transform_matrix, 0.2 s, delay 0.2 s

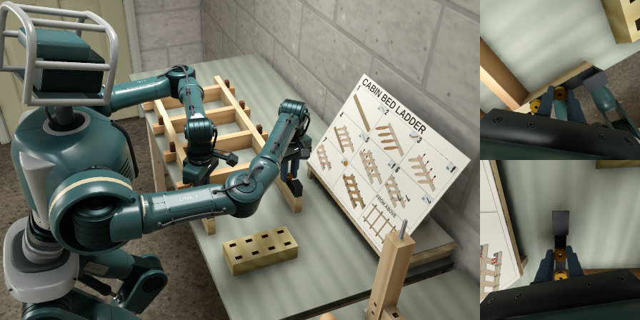R 576 -28 78, 0 0 -100, -98 -19 0, 23. L 323 -24 77, 0 0 -100, -71 -70 0, 23. Base. Camera 66 -1011 964, 28 75 -60, 94 -35 0
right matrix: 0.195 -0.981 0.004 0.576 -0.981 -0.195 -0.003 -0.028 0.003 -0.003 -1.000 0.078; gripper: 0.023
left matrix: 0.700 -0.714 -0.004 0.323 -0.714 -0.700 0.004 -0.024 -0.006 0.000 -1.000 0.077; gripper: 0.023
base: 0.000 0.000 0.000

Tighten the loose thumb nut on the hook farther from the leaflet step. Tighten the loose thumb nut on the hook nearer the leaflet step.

right matrix: -0.273 -0.962 0.002 0.576 -0.962 0.273 -0.004 -0.025 0.003 -0.003 -1.000 0.078; gripper: 0.000
left matrix: 0.293 -0.956 -0.002 0.324 -0.956 -0.293 -0.001 -0.024 0.000 0.002 -1.000 0.077; gripper: 0.000
